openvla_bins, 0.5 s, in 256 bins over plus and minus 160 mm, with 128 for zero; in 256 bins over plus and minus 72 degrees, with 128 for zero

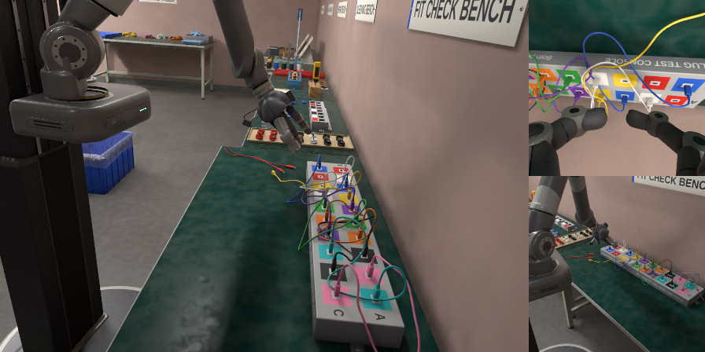R 98 -83 1136, 53 83 15, 17 -28 95, 22, tips 0 -24 158, 30 124 157, 0 21 160, -30 124 157. Base. Camera 1280, 6 -92 -39

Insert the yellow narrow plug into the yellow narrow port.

96 165 181 120 135 131 37 128 128 128 128 128 128 128 128 128 128 128 128 128 128 128
